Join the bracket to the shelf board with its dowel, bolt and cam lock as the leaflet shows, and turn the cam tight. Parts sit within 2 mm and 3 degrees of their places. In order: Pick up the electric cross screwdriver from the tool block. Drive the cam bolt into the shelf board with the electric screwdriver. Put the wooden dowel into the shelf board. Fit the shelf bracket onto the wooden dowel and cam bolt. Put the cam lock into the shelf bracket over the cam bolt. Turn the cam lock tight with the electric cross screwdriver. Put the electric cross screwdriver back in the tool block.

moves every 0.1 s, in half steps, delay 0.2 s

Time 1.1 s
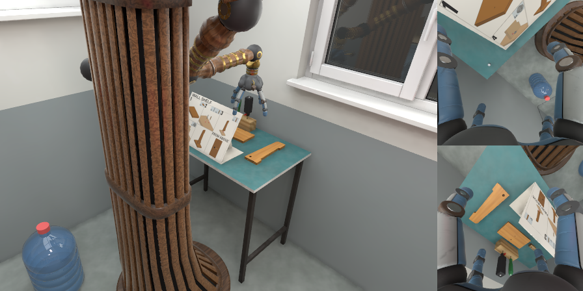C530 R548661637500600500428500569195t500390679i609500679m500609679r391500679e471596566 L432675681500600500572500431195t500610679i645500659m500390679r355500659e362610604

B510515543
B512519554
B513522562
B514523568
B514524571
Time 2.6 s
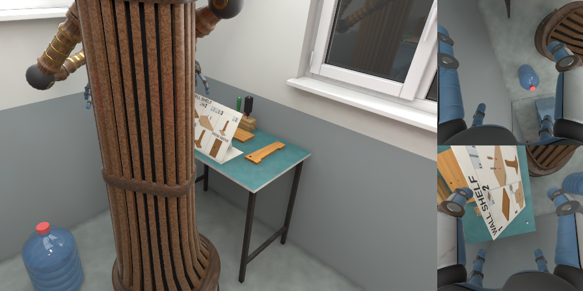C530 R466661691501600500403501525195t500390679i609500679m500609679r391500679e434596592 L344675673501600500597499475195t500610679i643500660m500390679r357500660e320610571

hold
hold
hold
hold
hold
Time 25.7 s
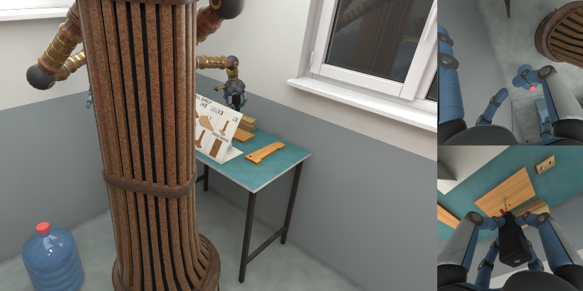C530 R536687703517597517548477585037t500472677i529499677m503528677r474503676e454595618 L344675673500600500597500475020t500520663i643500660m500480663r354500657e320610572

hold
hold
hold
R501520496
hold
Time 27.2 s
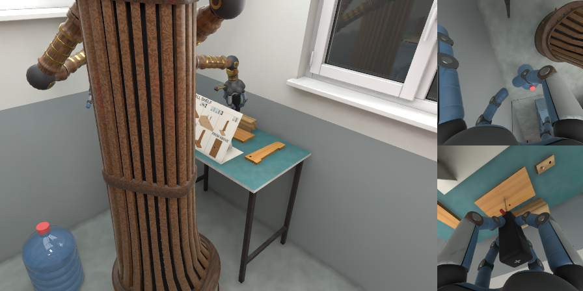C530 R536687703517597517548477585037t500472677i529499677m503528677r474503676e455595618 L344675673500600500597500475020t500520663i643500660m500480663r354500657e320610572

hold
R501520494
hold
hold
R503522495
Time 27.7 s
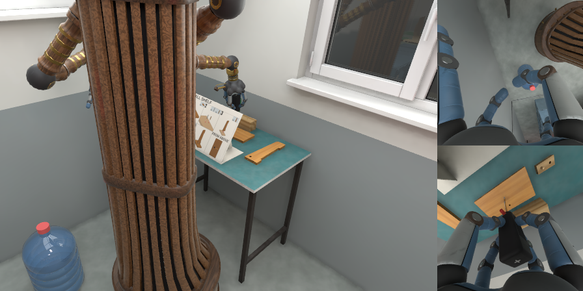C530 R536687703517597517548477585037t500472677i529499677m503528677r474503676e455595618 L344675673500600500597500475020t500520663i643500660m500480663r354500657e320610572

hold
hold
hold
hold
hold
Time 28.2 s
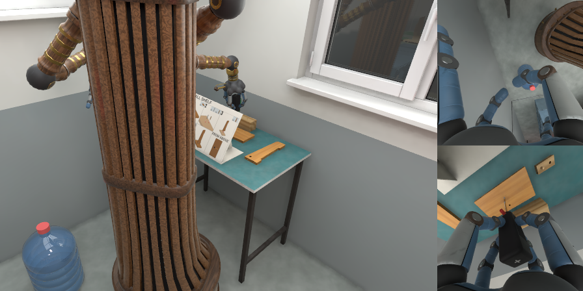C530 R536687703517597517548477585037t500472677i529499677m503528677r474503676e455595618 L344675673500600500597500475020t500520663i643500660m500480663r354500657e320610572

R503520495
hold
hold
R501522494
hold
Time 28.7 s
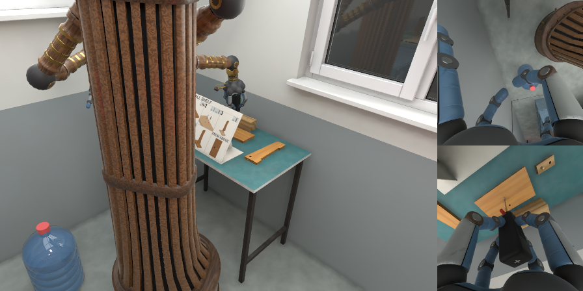C530 R536687703517597517548477585037t500472677i529499677m503528677r474503676e455595618 L344675673500600500597500475020t500520663i643500660m500480663r354500657e320610572

hold
hold
hold
hold
hold
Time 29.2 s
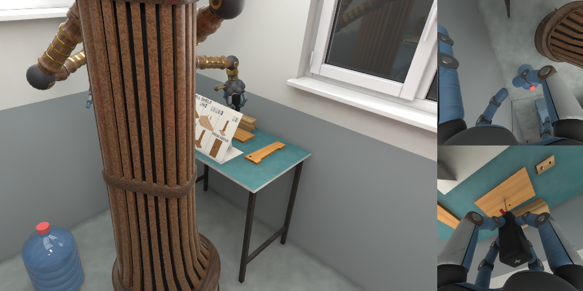C530 R536687703517597517548477585037t500472677i529499677m503528677r474503676e455595618 L344675673500600500597500475020t500520663i643500660m500480663r354500657e320610572

hold
R503520495
hold
hold
R501522494
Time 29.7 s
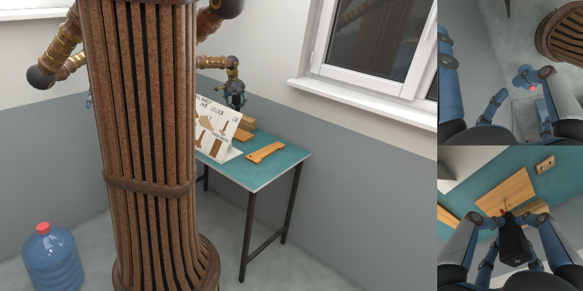C530 R536687703517597517548477585037t500472677i529499677m503528677r474503676e455595618 L344675673500600500597500475020t500520663i643500660m500480663r354500657e320610572

hold
hold
hold
hold
hold
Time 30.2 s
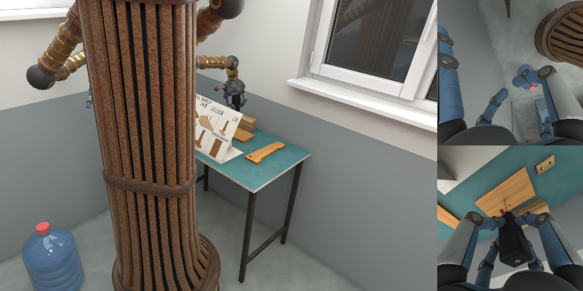C530 R536687703517597517548477585037t500472677i529499677m504528677r474503676e454595618 L344675673500600500597500475020t500520663i643500660m500480663r354500657e320610572

hold
hold
hold
R503520495
hold
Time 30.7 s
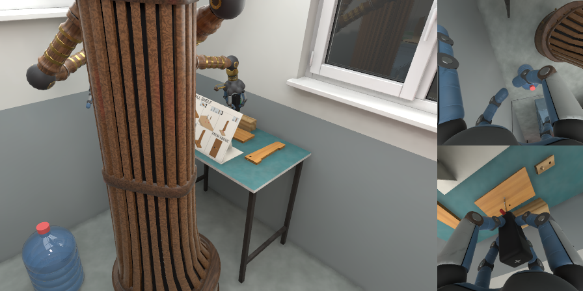C530 R536687703517597517548477585037t500472677i529499677m504528677r474503676e454595618 L344675673500600500597500475020t500520663i643500660m500480663r354500657e320610572

R503522495
hold
hold
hold
hold
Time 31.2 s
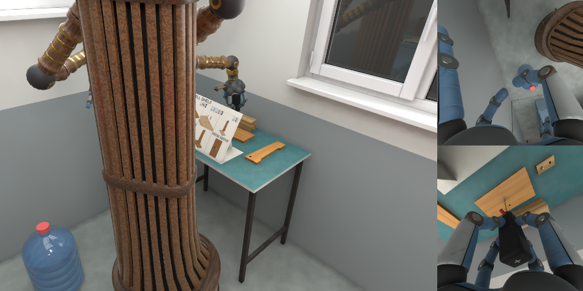C530 R536687703517597517548477585037t500472677i529499677m504528677r474503676e455595618 L344675673500600500597500475020t500520663i643500660m500480663r354500657e320610572

hold
hold
hold
hold
hold
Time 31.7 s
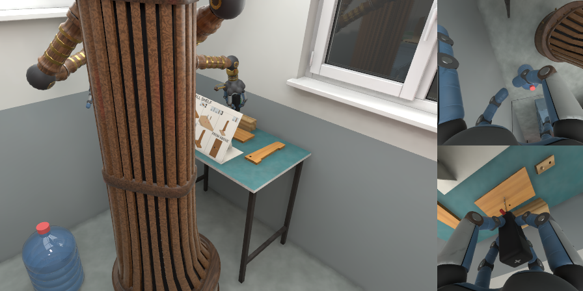C530 R536687703517597517548477585037t500472677i529499677m504528677r474503676e455595618 L344675673500600500597500475020t500520663i643500660m500480663r354500657e320610572

hold
hold
hold
hold
hold
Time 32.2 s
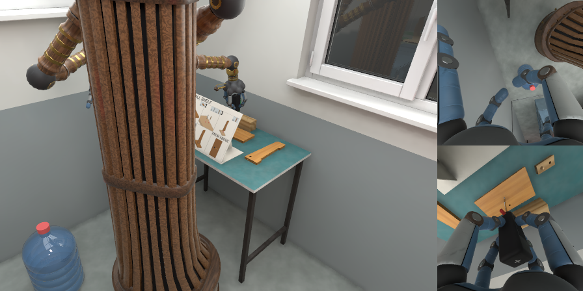C530 R536687703517597517548477585037t500472677i529499677m504528677r474503676e455595618 L344675673500600500597500475020t500520663i643500660m500480663r354500657e320610572

hold
hold
hold
hold
hold
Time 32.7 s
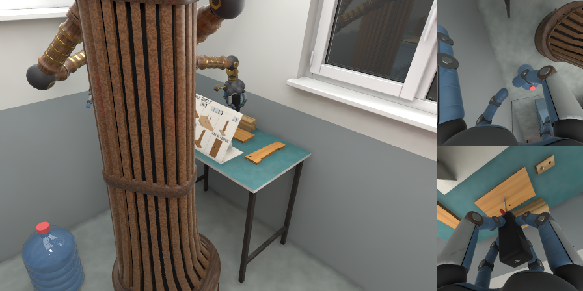C530 R536687703517597517548477585037t500472677i529499677m504528677r474503676e455595618 L344675673500600500597500475020t500520663i643500660m500480663r354500657e320610572

hold
R503520495
hold
R503522497
hold
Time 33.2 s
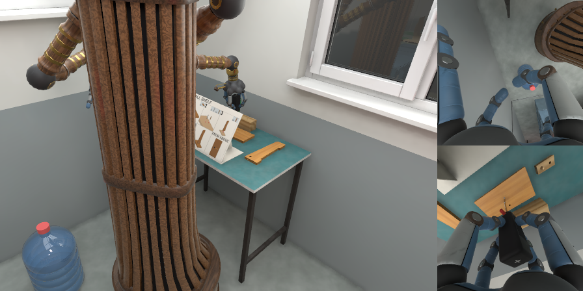C530 R536687703517597517548477585037t500472677i529499677m504528677r474503676e455595618 L344675673500600500597500475020t500520663i643500660m500480663r354500657e320610572

hold
hold
hold
hold
hold
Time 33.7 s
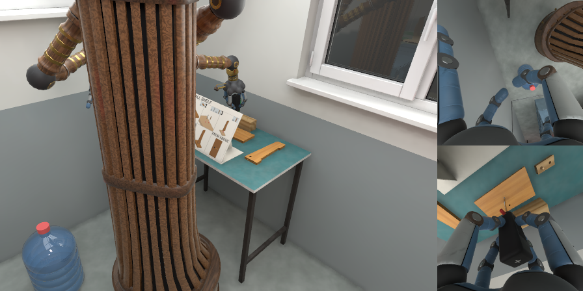C530 R536687703517597517548477585037t500472676i529499677m504528677r474503676e455595618 L344675673500600500597500475020t500520663i643500660m500480663r354500657e320610572

hold
hold
hold
hold
hold
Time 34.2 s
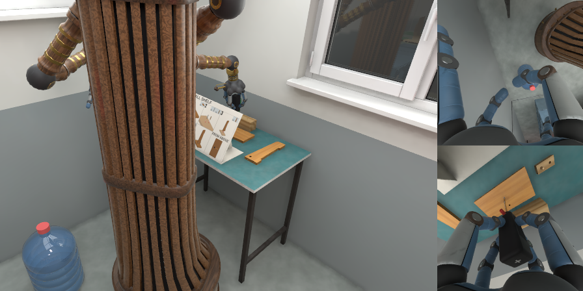C530 R536687703517597517548477585037t500472676i529499677m504528677r474503676e455595618 L344675673500600500597500475020t500520663i643500660m500480663r354500657e320610572

hold
hold
hold
hold
hold
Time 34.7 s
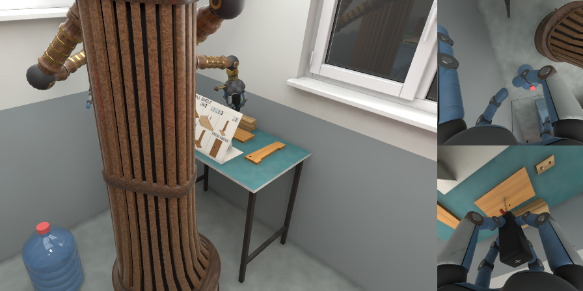C530 R536687703517597517548477585037t500472676i529499677m504528677r474503676e455595618 L344675673500600500597500475020t500520663i643500660m500480663r354500657e320610572

hold
hold
hold
hold
hold
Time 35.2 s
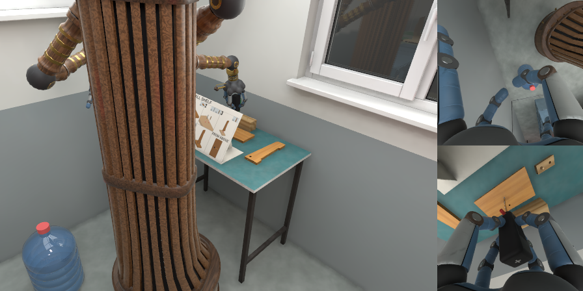C530 R536687703517597517548477585037t500472676i529499677m504528677r474503676e455595618 L344675673500600500597500475020t500520663i643500660m500480663r354500657e320610572

hold
hold
hold
hold
hold
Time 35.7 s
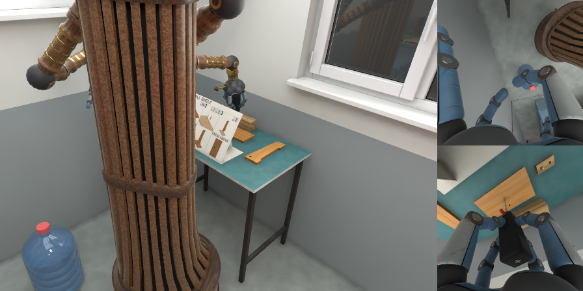C530 R536687703517597517548477585037t500472676i529499677m504528677r474503676e455595618 L344675673500600500597500475020t500520663i643500660m500480663r354500657e320610572

hold
hold
hold
hold
hold
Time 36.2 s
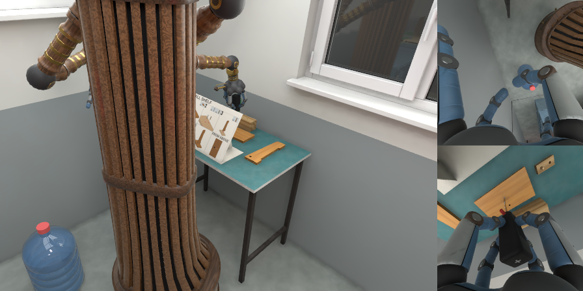C530 R536687703517597517548477585037t500472676i529499677m504528677r474503676e455595618 L344675673500600500597500475020t500520663i643500660m500480663r354500657e320610572

hold
hold
hold
hold
hold
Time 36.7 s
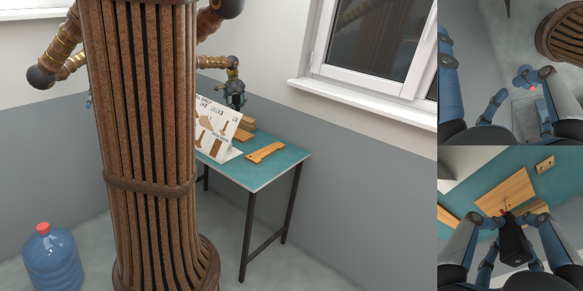C530 R536687703517597517548477585037t500472676i529499677m504528677r474503676e455595618 L344675673500600500597500475020t500520663i643500660m500480663r354500657e320610572

hold
hold
hold
hold
hold
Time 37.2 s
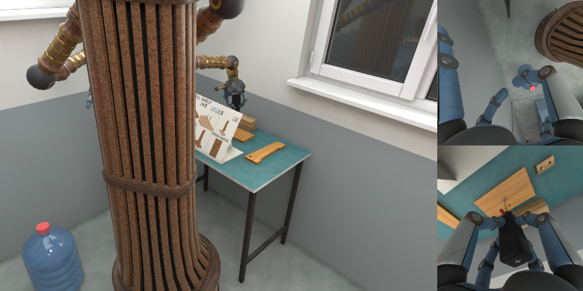C530 R536687703517597517548477585037t500472676i529499677m504528677r474503676e455595618 L344675673500600500597500475020t500520663i643500660m500480663r354500657e320610572

hold
hold
hold
hold
hold
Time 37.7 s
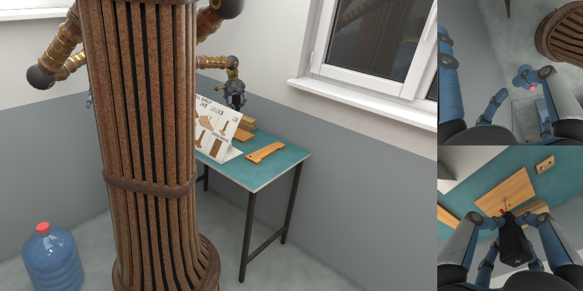C530 R536687703517597517548477585037t500472676i529499677m504528677r474503676e455595618 L344675673500600500597500475020t500520663i643500660m500480663r354500657e320610572

hold
hold
hold
hold
hold
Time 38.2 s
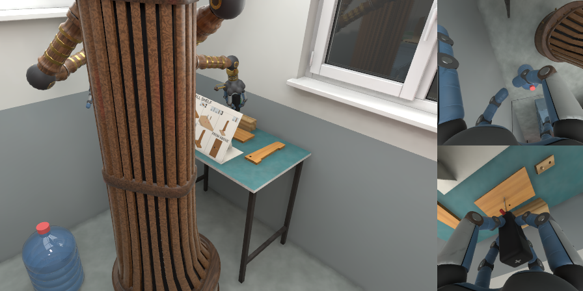C530 R536687703517597517548477585037t500472676i529499677m504528677r474503676e455595618 L344675673500600500597500475020t500520663i643500660m500480663r354500657e320610572

hold
hold
hold
hold
hold
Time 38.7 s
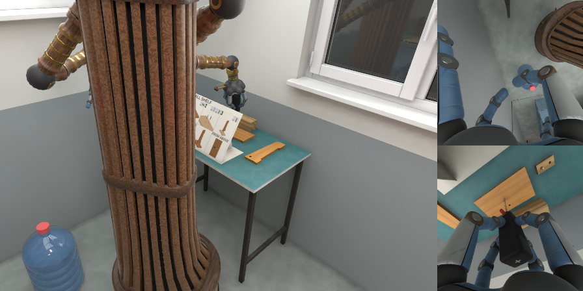C530 R536687703517597517548477585037t500472676i529499677m504528677r474503676e455595618 L344675673500600500597500475020t500520663i643500660m500480663r354500657e320610572

hold
hold
hold
hold
hold
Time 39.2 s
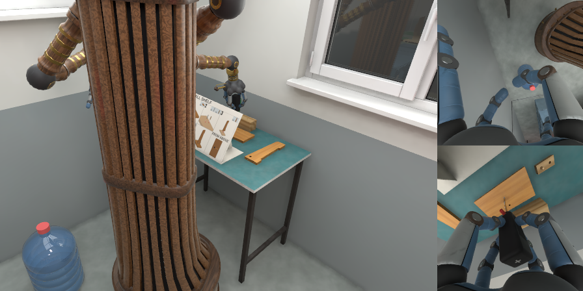C530 R536687703517597517548477585037t500472676i529499677m504528677r474503676e455595618 L344675673500600500597500475020t500520663i643500660m500480663r354500657e320610572

hold
hold
hold
hold
hold
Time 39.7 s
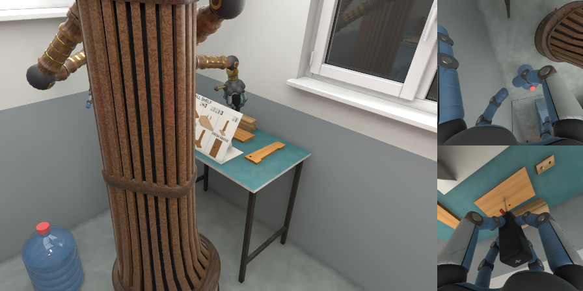C530 R536687703517597517548477585037t500472676i529499677m504528677r474503676e455595618 L344675673500600500597500475020t500520663i643500660m500480663r354500657e320610572

hold
hold
hold
hold
hold
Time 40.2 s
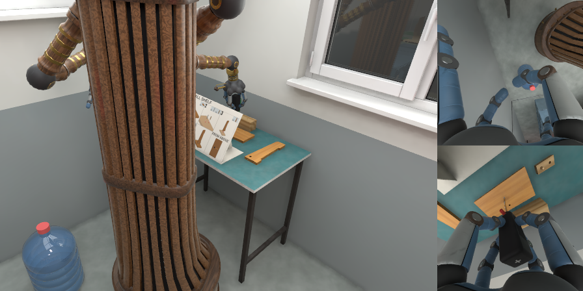C530 R536687703517597517548477585037t500472676i529499677m504528677r474503676e455595618 L344675673500600500597500475020t500520663i643500660m500480663r354500657e320610572

hold
hold
hold
hold
hold
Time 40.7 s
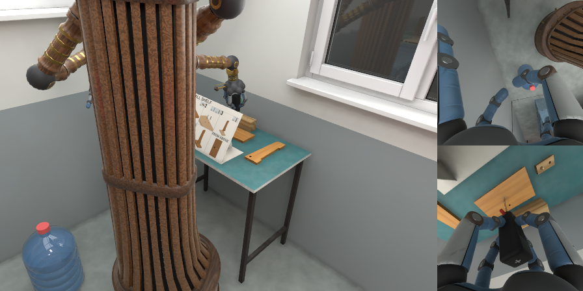C530 R536687703517597517548477585037t500472676i529499677m504528677r474503676e455595618 L344675673500600500597500475020t500520663i643500660m500480663r354500657e320610572

hold
hold
hold
hold
hold
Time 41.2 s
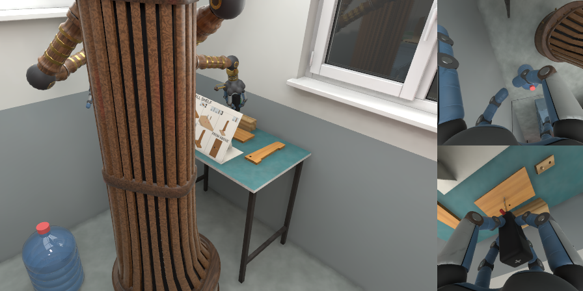C530 R536687703517597517548477585037t500472676i529499677m504528677r474503676e455595618 L344675673500600500597500475020t500520663i643500660m500480663r354500657e320610572

hold
hold
hold
hold
hold
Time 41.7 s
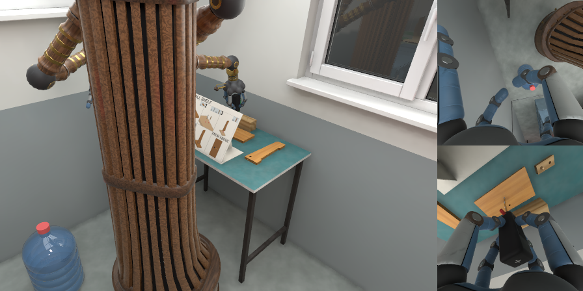C530 R536687703517597517548477585037t500472676i529499677m504528677r474503676e455595618 L344675673500600500597500475020t500520663i643500660m500480663r354500657e320610572

hold
hold
hold
hold
hold
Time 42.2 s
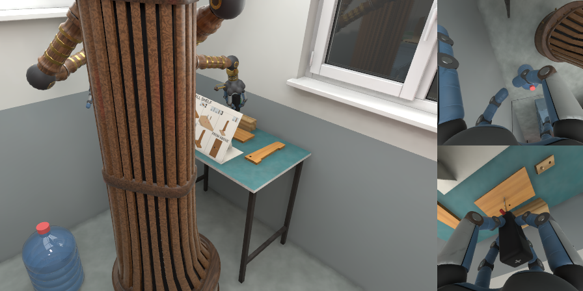C530 R536687703517597517548477585037t500472676i529499677m504528677r474503676e455595618 L344675673500600500597500475020t500520663i643500660m500480663r354500657e320610572

hold
hold
hold
hold
hold
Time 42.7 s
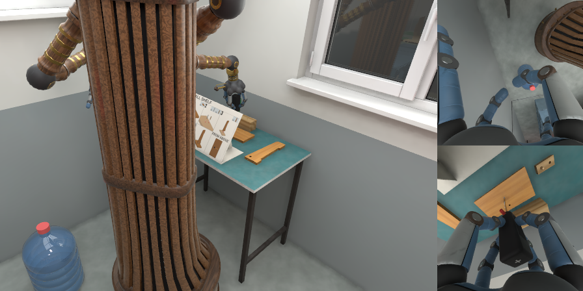C530 R536687703517597517548477585037t500472676i529499677m504528677r474503676e455595618 L344675673500600500597500475020t500520663i643500660m500480663r354500657e320610572

hold
hold
hold
hold
hold
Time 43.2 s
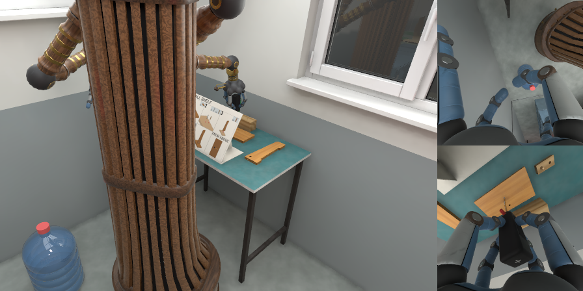C530 R536687703517597517548477585037t500472676i529499677m504528677r474503676e455595618 L344675673500600500597500475020t500520663i643500660m500480663r354500657e320610572

hold
hold
hold
hold
hold
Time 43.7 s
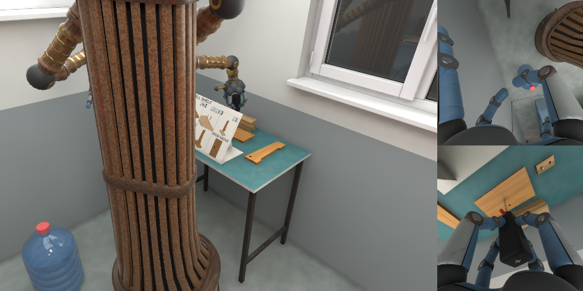C530 R536687703517597517548477585037t500472676i529499677m504528677r474503676e455595618 L344675673500600500597500475020t500520663i643500660m500480663r354500657e320610572

hold
hold
hold
hold
hold
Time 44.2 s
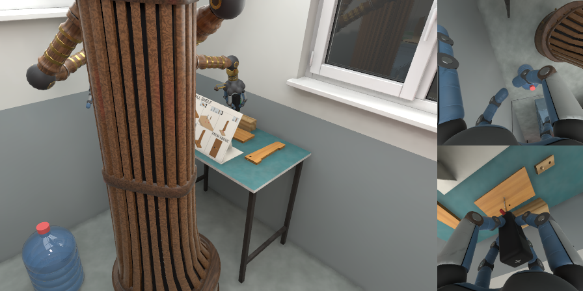C530 R536687703517597517548477585037t500472676i529499677m504528677r474503676e455595618 L344675673500600500597500475020t500520663i643500660m500480663r354500657e320610572

hold
hold
hold
hold
hold
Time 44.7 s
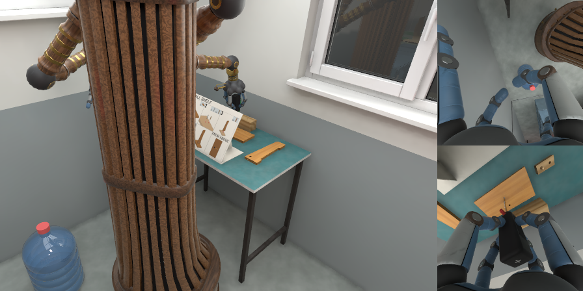C530 R536687703517597517548477585037t500472676i529499677m504528677r474503676e455595618 L344675673500600500597500475020t500520663i643500660m500480663r354500657e320610572

hold
hold
hold
hold
hold
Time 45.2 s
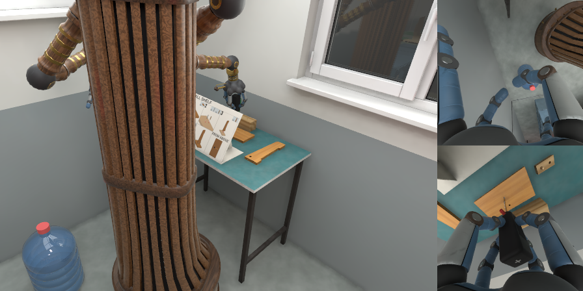C530 R536687703517597517548477585037t500472676i529499677m504528677r474503676e455595618 L344675673500600500597500475020t500520663i643500660m500480663r354500657e320610572

hold
hold
hold
hold
hold
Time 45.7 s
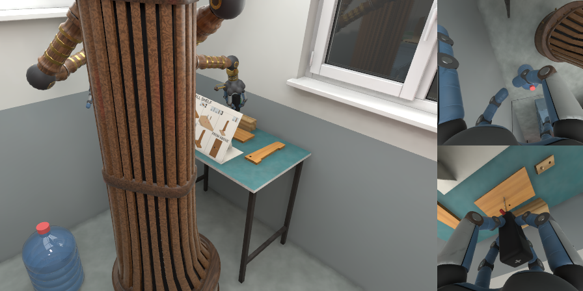C530 R536687703517597517548477585037t500472676i529499677m504528677r474503676e455595618 L344675673500600500597500475020t500520663i643500660m500480663r354500657e320610572

hold
hold
hold
hold
hold
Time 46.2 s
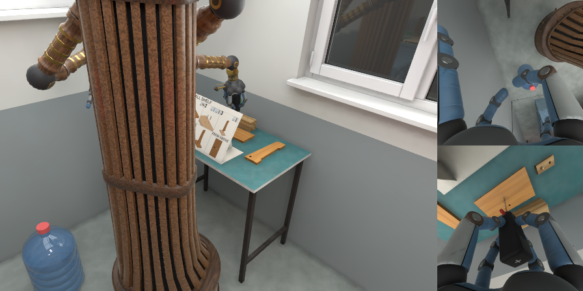C530 R536687703517597517548477585037t500472676i529499677m504528677r474503676e455595618 L344675673500600500597500475020t500520663i643500660m500480663r354500657e320610572

hold
hold
hold
hold
hold
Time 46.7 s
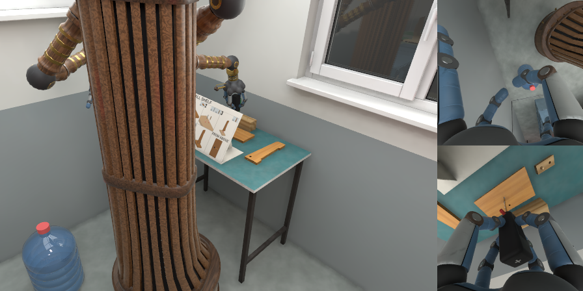C530 R536687703517597517548477585037t500472676i529498677m504528677r474503676e455595618 L344675673500600500597500475020t500520663i643500660m500480663r354500657e320610572

hold
hold
hold
hold
hold
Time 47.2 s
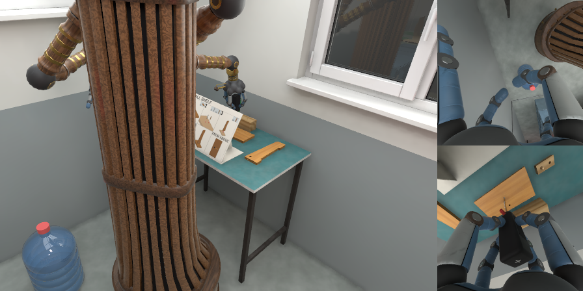C530 R536687703517597517548477585037t500472676i529498677m504528677r474503676e455595618 L344675673500600500597500475020t500520663i643500660m500480663r354500657e320610572

hold
hold
hold
hold
hold
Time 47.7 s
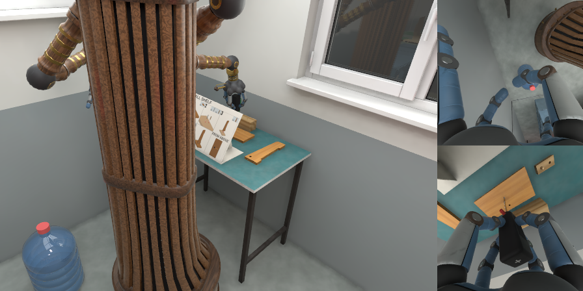C530 R536687703517597517548477585037t500472676i529498677m504528677r474503676e455595618 L344675673500600500597500475020t500520663i643500660m500480663r354500657e320610572

hold
hold
hold
hold
hold
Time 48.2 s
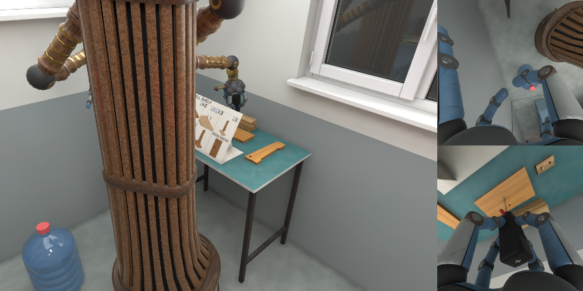C530 R536687703517597517548477585037t500472676i529498677m504528677r474503676e455595618 L344675673500600500597500475020t500520663i643500660m500480663r354500657e320610572

hold
hold
hold
hold
hold
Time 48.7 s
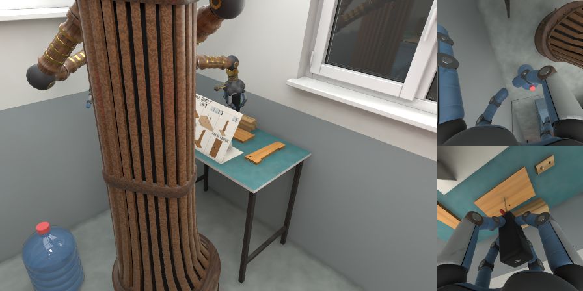C530 R536687703517597517548477585037t500472676i529498677m504528677r474503676e455595618 L344675673500600500597500475020t500520663i643500660m500480663r354500657e320610572

hold
hold
hold
hold
hold
